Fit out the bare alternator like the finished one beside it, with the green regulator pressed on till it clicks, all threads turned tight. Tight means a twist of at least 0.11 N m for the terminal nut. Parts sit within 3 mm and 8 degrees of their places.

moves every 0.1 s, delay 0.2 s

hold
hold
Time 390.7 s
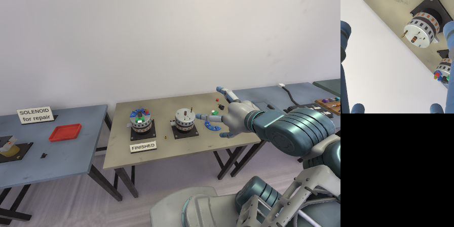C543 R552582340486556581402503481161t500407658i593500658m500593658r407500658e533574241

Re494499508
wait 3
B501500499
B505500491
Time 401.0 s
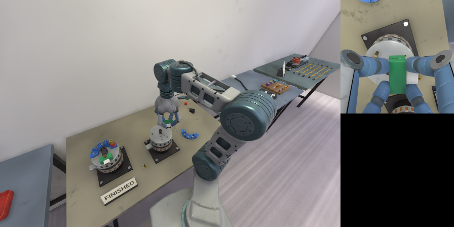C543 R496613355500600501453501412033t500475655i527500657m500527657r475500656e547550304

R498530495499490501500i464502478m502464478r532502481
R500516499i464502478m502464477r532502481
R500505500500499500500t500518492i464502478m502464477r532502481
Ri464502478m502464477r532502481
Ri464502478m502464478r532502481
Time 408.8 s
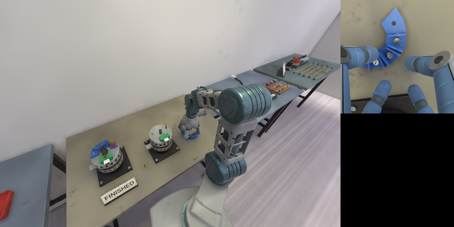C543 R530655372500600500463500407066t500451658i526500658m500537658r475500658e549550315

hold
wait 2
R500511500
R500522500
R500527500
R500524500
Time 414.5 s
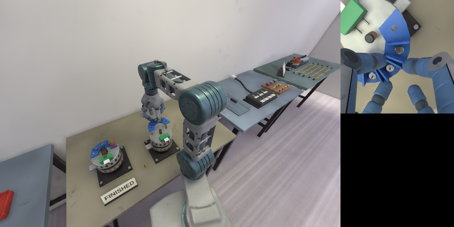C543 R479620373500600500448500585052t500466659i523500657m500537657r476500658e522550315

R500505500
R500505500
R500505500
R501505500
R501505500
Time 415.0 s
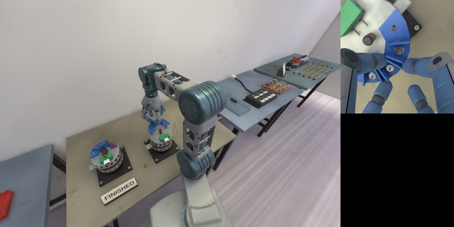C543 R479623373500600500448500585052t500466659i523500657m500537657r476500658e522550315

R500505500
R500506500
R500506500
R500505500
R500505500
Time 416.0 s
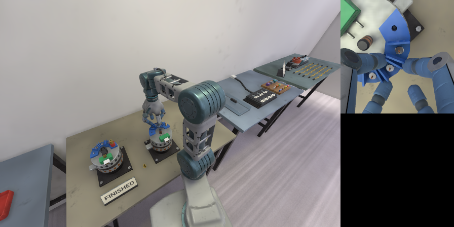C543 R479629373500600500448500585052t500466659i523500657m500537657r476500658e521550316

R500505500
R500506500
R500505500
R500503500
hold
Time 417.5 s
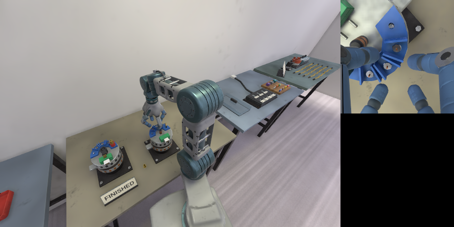C543 R478632374500600500448500585065t500453657i532500657m500537657r468500657e521550317

hold
hold
R502490497t500509498i506500500r494500500
R504477498500502500500
R511465508501508500500t500509498
R519463519500516500500t500502499i499500499m500496499r502500499
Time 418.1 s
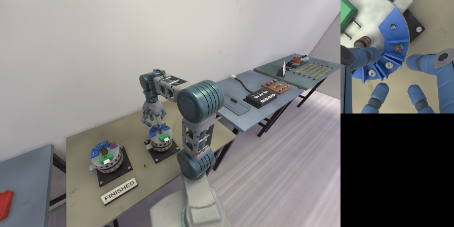C543 R479629373500600500448500585061t500457658i533500657m500537657r467500657e521550317

R531478531500523500500t500504498i491500497m500490497r509500497
R541497540500529500500t500501500i501500500m500501500r499500500
R545513544500534500500i504500501r496500501
R545520543500536500500m500505502
R543521542500538500500m500502501
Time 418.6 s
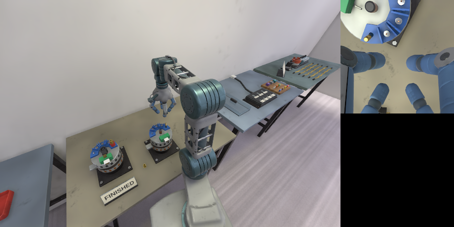C543 R493619387500600500484500599050t500464657i532500656m500533656r467500656e523550320

R542522541501539500500
R541522541501539500500
R542521540501539499500
R543522542501539499500
R542523542501538500500
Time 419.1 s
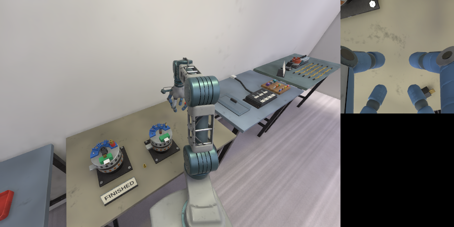C543 R516630409500600499551501586054t500463657i536500657m500536657r464500657e526555337

R543523542501536500500
R543524542501533500500
R540526540501528499500
R535528535501523499500
R523526525501515500500
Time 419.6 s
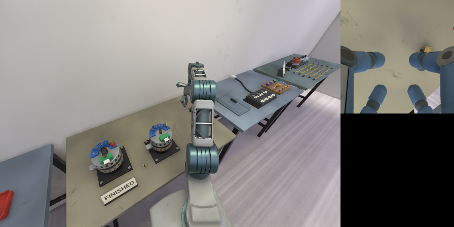C543 R538642431500600499593501537054t500463657i536500657m500536657r464500657e534569357

R513523514501508500500
R506513507
hold
R499500501501500500500
hold
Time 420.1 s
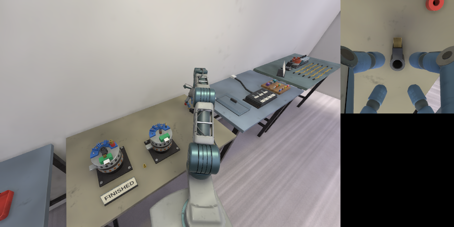C543 R548653440500600499598500519054t500463657i536500657m500536657r464500657e540584368

hold
hold
hold
R500511500
R500523500
R500527500
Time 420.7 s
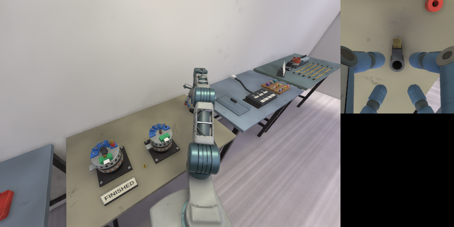C543 R547653440500600500598500518054t500463657i536500657m500536657r464500657e540584368

R500524500
R500514499
R500505499
hold
hold
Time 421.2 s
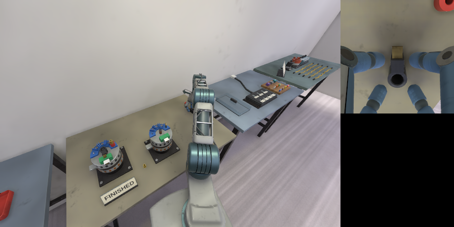C543 R547664440500600500598500519054t500463657i536500657m500536657r464500657e539586369

Rt500504500i496500500m500495500r504500500
hold
Rt500504500i496500500m500495500r504500500
Rt500504500i496500500m500495500r504500500
Rt500504500i496500500m500495500r504500500
Rt500504500i496500500m500495500r504500500
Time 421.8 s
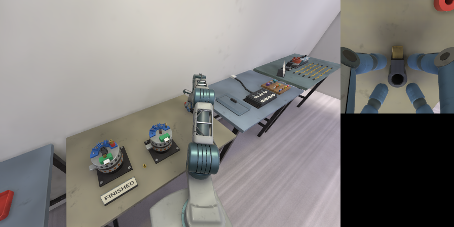C543 R547664440500600500598500518046t500467657i533500657m500532657r467500657e539586369

Rt500504500i496500500m500495500r504500500
Rt500504500i496500500m500495500r504500500
Rt500504500i496500500m500495500r504500500
Rt500504500i496500500m500495500r504500500
Rt500504500i496500500m500498500r504500500
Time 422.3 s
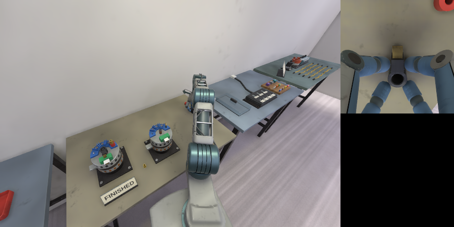C543 R547664440500600500598500518031t500474657i526500657m500524658r474500657e539586369

Rt500499500i501500500m500500499r504500500
Ri501500500m500500499r501500500
Rt500508497i488500495m500487495r510500496
Rt500516493i476500489m500476489r520500489
Rt500518492i474500487m500474486r523500487
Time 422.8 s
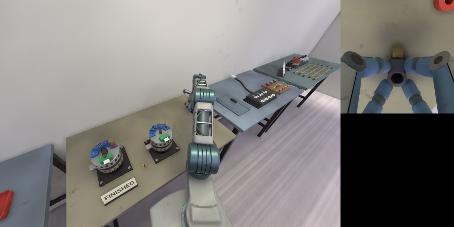C543 R547664440500600500598500518029t500475658i526500658m500523657r477500657e539586369

hold
Rt500517492i476500487r522500488
R500498500t500517491m500475485
R500488500i475500486r522500487
R498476498500498499500t500518491r523500487
R491464488500490499500i474500485m500474484r523500486
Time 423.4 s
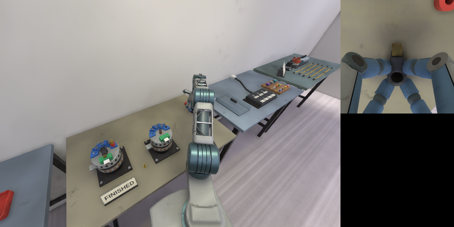C543 R547664440500600500598500518022t500478657i522500657m500519657r481500656e539586369

R482459476500480500500m500473484r524500486
R474460465500471500500t500519490i473500484
R469466459499465500500e489458461
R468473458499461500500
R470477459499460500500
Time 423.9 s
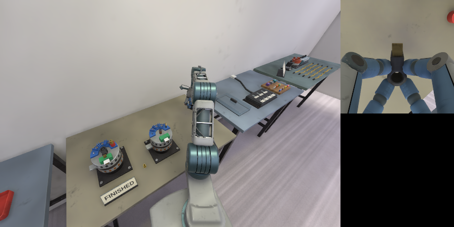C543 R541647431500600501590499543022t500478656i522500657m500519656r481500656e535571359

R471479461499460500500
R471480463498460500500
R473480464498461500500
R474481465499461500500
R474481465499460500500
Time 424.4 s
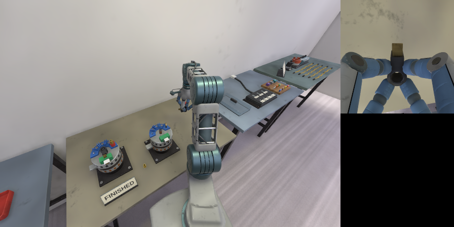C543 R525634410501600501540499592022t500478656i522500657m500519656r481500656e531556339

R474481465499460500500
R473481465499461500500
R473480464499461500500
R472480463499460500500
R471479462499460500500
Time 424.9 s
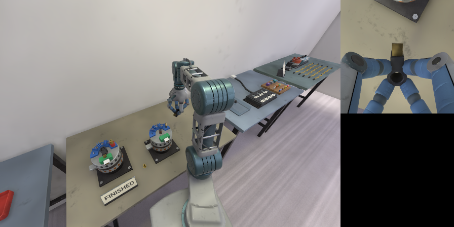C543 R511624392500600501470499595022t500478656i522500657m500519656r481500656e530550322

R468479459499461500500
R467482456499462500500i473499484m499473483r523499486
R467495457499465500500
R471509461499471500500
R480519475499481500500
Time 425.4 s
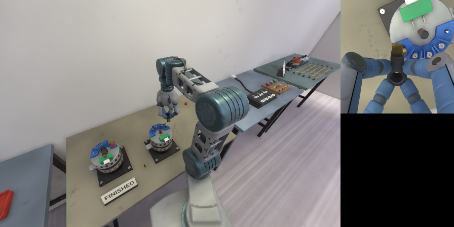C543 R496613371500600501415499552022t500478656i522500657m500519656r481500656e533550308

R491522489499490500500
R498515498499496500500
hold
Ri473499484m499473483r523499487
hold
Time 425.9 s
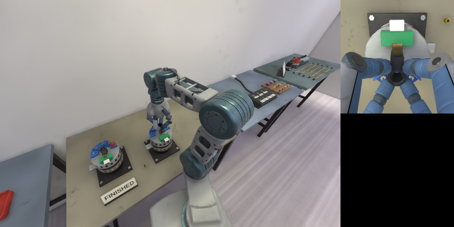C543 R487621359500600500403500523022t500478656i522500657m500518656r481500656e534550304

hold
R500501500500499500500
R499501500
R499503500
R499504500
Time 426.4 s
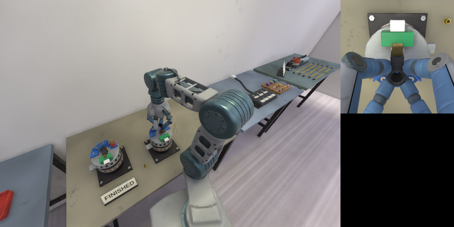C543 R487621359500600500402500522022t500478656i522500657m500518656r481500656e534550305

R500505500i473499484m499472483r523499487
R501506500i473499484m499472483r523499487
R501506500i473499484m499472483r523499487
R500505500i473499484m499472483r523499487
R499505500i473499484m499472483r522499487
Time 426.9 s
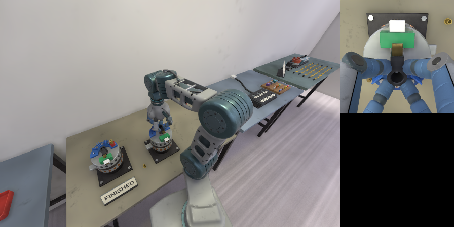C543 R487624359500600500402500522022t500478656i522500657m500518656r481500656e534550305

R500506500i473499484m499472482r522499487
R500506500i473499484m499472482r522499487
R500505500i473499484m499472483r522499488
R500505500i473499484m499472483r522498488
R500505500i473498484m499472483r522498488
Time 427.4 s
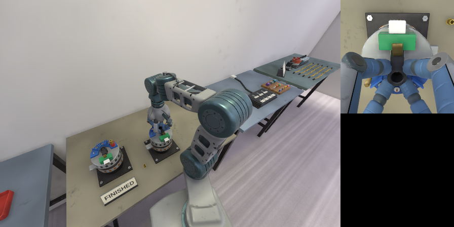C543 R487627359500600500402500522022t500478656i521500657m500518656r481500656e534550305

R500505500i473498484m499472482r522498487
R500505500i473498484m499472482r522498487
R500505500i473498484m499472483r522498488
R500505500i473498484m499472483r522498488
Ri473498484m499472483r522498488
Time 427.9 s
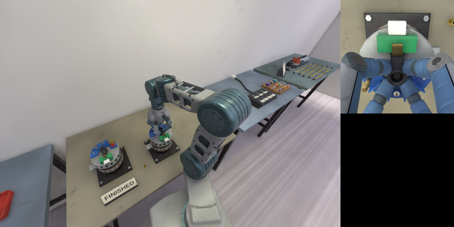C543 R487630359500600500402500522022t500478656i521500657m500518656r481500656e533550306

Ri473498484m499472482r522498487
Ri473498484m499472482r522498487
Ri473498484m499472482r522498487
Rt500514493i479499489m499478488r517499491
Rt500505498i493499497m500492497r506499498
Rt500499500i501500500m500501500r499500500
Rt500497500i503500500m500503500r497500500
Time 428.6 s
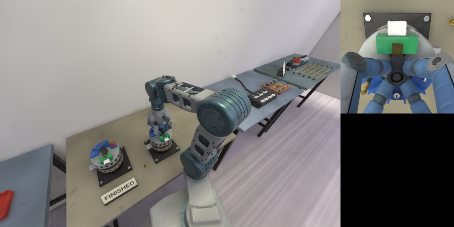C543 R487630359500600500402500522022t500478656i522500656m500519656r481500656e533550306

Rt500496500i504500500m500505500r495500500
Rt500493500i507500500m500511500r491500500
Rt500492500i508500500m500509500
Rt500497501i504500501m500507501r494500501
R500499500m500507502r495500502
R500489500m500507502r494500502
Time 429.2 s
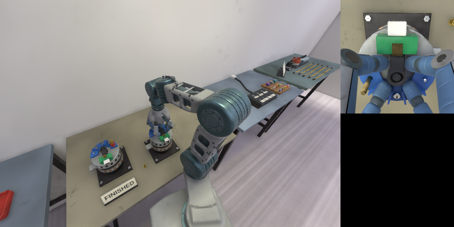C543 R487630359500600500402500522038t500469657i530500657m500526656r474500656e533550306

R501476503500500501500m500508502r494500502
R507465512503503503500m500503501r498500501
R515464525505507505500m500499500e511500498
R524480539507510507500r501500500
R530500550509512508500
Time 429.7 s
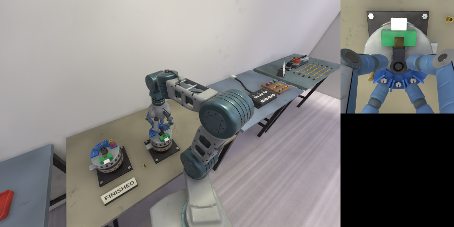C543 R488621361498600502403498523046t500469658i531500658m500534658r468500658e535550304

R532515554511513510500
R532522553512514511500
R532524553512516512500
R531525553513516513500
R532525552514516515500m500499500
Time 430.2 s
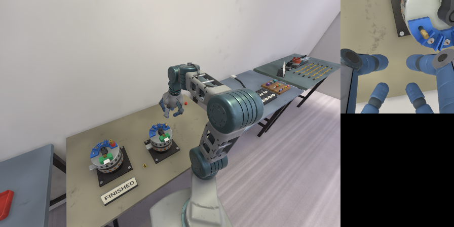C543 R502621386485597520412478542044t500469658i531500658m500532658r468500658e540549308

R532525552514517515500
R532524552514516515500
R531525552514515515500
R532525552513515516500
R532525552513514515500
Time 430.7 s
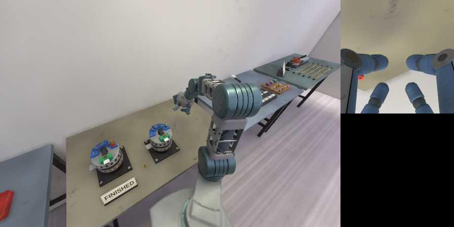C543 R518634415471584547436447555043t500469658i531500658m500531658r468500658e545550319

R530526553512512514500
R530527552511511513500
R527528550510509512500
R522528545509508510500
R513526535506505507500
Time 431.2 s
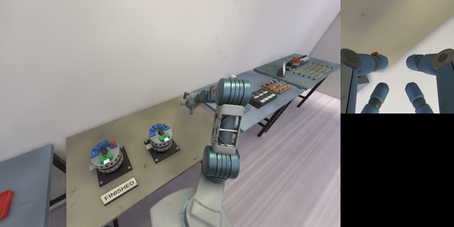C543 R533646443466564569465423554043t500469658i531500658m500531658r468500658e555560343

R504522523504503504500
R500513511
hold
hold
hold
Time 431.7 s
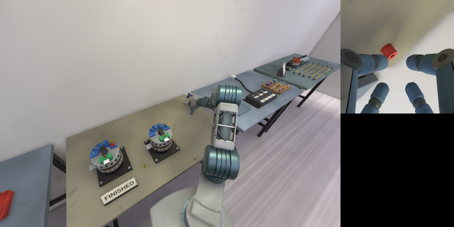C543 R540657459465553577479415548043t500469658i531500658m500531658r468500658e561575357

Rt500511500i498500500m500511500r503500500
Rt500518499
Rt500526491i498500500m500512500
Rt500531480
Rt500529478
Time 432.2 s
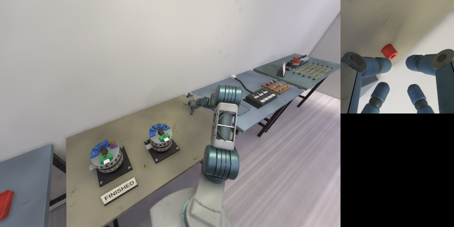C543 R540658459465553578479415548040t500479658i530500658m500538658r470500658e561575358

Rt500523479
Rt500519482
Rt500513487
hold
hold
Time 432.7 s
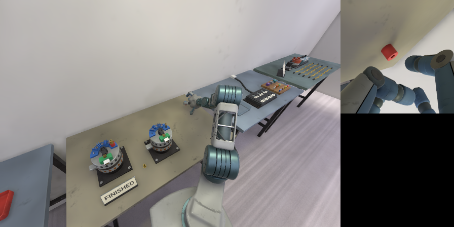C543 R540658459465553578479415548002t500524625i529500658m500545658r471500658e560575358

hold
R496510505
R493519510
R491523512
R492520510
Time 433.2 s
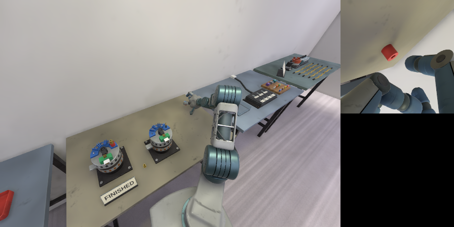C543 R539659460465553578479415548000t500529621i529500658m500545658r471500658e560576359

R495512506
hold
hold
R500500499499500500500
hold
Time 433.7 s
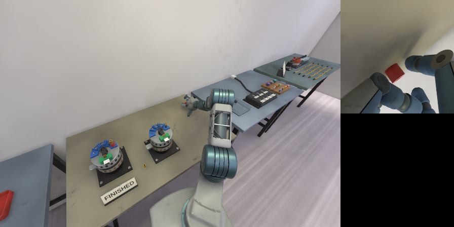C543 R536667464465553578479415548000t500529621i529500658m500545658r471500658e558583364

hold
Ri490500500r510500500
Ri492500501r508500501
Ri492500501r508500501
Ri491500500r509500500
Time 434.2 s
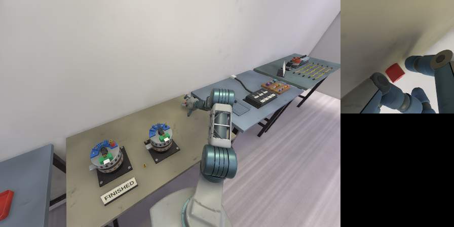C543 R536667464466553577479415549000t500529621i527500658m500545658r473500658e558583364

Ri491500499r510500499
Ri489500498r511500498
Ri487500497r513500497
Ri486500496r514500495
Ri487500495
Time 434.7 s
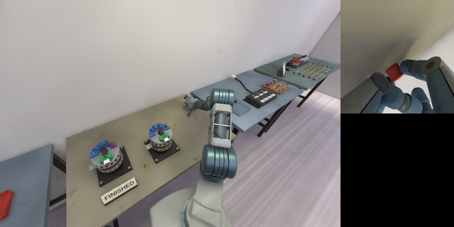C543 R536667464465553577479415549000t500529621i519500660m500545658r481500660e558583364

hold
Ri487500494
hold
R500499500
R500488500
R499475497500499500500
R493463484500496499500
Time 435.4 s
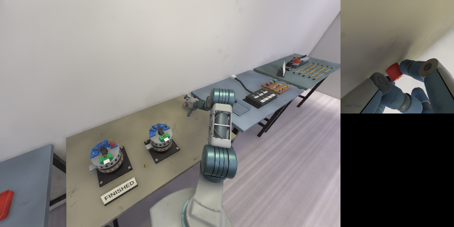C543 R536667464465554577479416549000t500529621i518500661m500545658r481500661e558582364

R488459469498493498500
R483461457497491498500
R479467449497488498500
R477473445497486498500
R478475443497485498500
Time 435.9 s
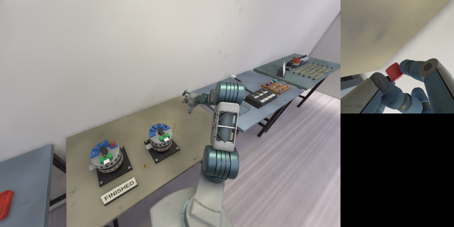C543 R530648450459556572471417548000t500529621i518500661m500545658r481500661e557568352

R477476442497483499500
R477476442498482500500
R478477443499482501500
R477477443499482501500
R476477443500482502500e506492465
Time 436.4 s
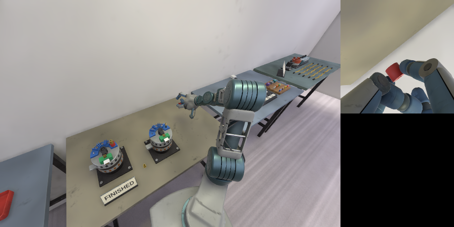C543 R518635419442560556457420541000t500529621i518500661m500545658r481500661e558555331

R476476443501482503500
R478476442501484503500
R477477443501485503500
R476481443501487503500
R479486447501490503500
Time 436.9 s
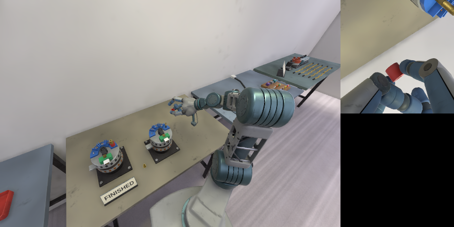C543 R506623389427557538450418526000t500529621i518500661m500545658r481500661e559550311

R484497460501493503500e506500475
R490506475500495502500e510500490
R496507488e507500499
R498503496500499500500e503500500
hold
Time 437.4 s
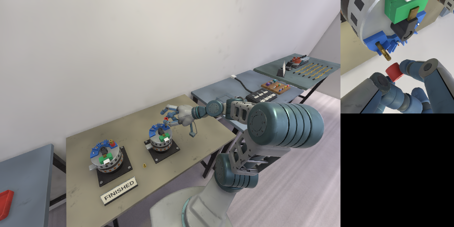C543 R497620368420553529450415518000t500529621i518500661m500545658r481500661e560549295

hold
hold
R500501500
R501503500
R501504500
R500505500e506500504
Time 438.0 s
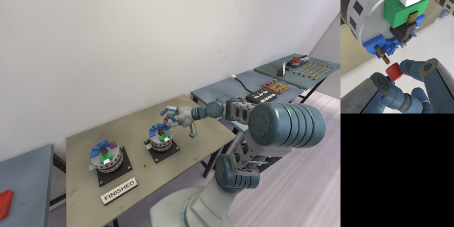C543 R497620367420553528450415518000t500529621i518500661m500545658r481500661e561549295

R500505500e507500504
R500506500e505500504
R500506500e503500504
R500506500e503500504
R501505500e503500504
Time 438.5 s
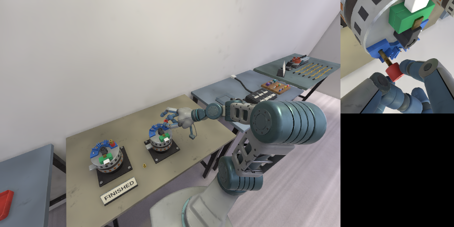C543 R497623367420553528450415518000t500529621i518500661m500545658r481500661e563549297

R500505500e502500504
R500506500e502500504
R500506500e503501504
R500505500
R500505500
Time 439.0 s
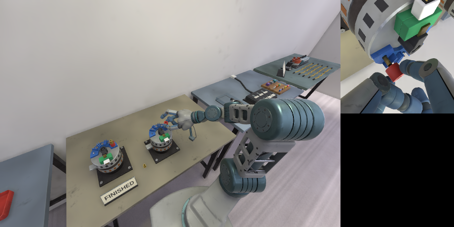C543 R497626367420553528450415518000t500529621i518500661m500545658r481500661e565550300

R500505500
R500506500
R500506500e504502504
R500506500e505502504
R501505500e503502504
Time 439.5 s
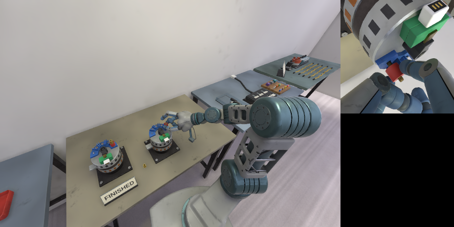C543 R497629367420553528450415518000t500529621i518500661m500545658r481500661e565550302

R500505500e502501504
hold
hold
R499500500
hold
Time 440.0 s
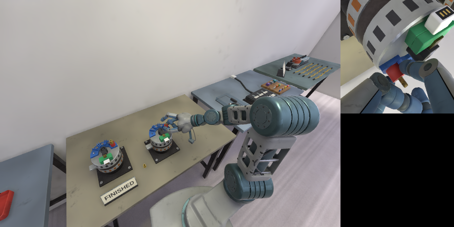C543 R497631367420553529450415517000t500529621i518500661m500545658r481500661e567551304

R500500500
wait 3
Ri504500500r496500500
Ri506500501r494500501
Ri507500501r493500501
Ri503500500r497500500
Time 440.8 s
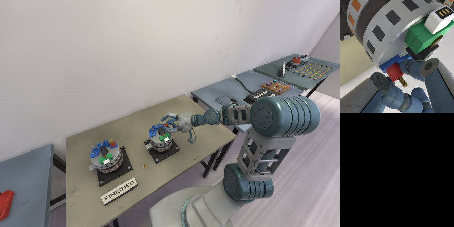C543 R497631367420553528450415518000t500529621i520500661m500545658r480500661e567551303

Ri501500498r499500498
Ri502500498r499500498
Ri502500498r499500498
Ri500500498r500500498
Ri499500498r501500498
